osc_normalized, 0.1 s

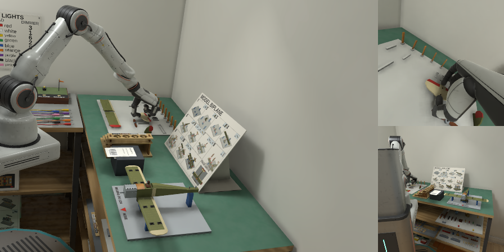R 775 38 23, 8 9 -99, 88 -48 3, 21, tips 24 37 155, 24 95 156, 9 63 93, -14 60 83, -31 58 75. Base. Camera -599 -1291 793, 74 56 -38, 64 -75 16

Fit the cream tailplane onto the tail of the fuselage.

[-0.004, -0.008, 0.074, 0.000, 0.000, 0.000, 0.91, 0.000, 0.000, 0.000, 0.000, 0.000, 0.000, 0.000, 0.000, 0.000, 0.000, 0.000, 0.000, 0.000, 0.000, 0.000, 0.000, 0.000, 0.000]
